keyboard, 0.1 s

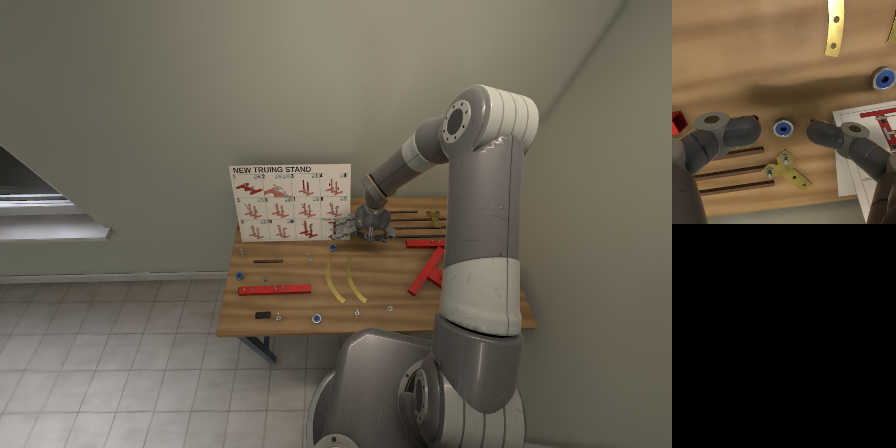R 117 884 527, 0 100 -1, -97 0 22, 36, tips 0 -31 158, 30 121 160, 0 29 160, -30 121 160. Base. Camera 981, 0 83 55, 100 0 0

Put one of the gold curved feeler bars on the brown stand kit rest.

> a5 r2 s10 e9 x1
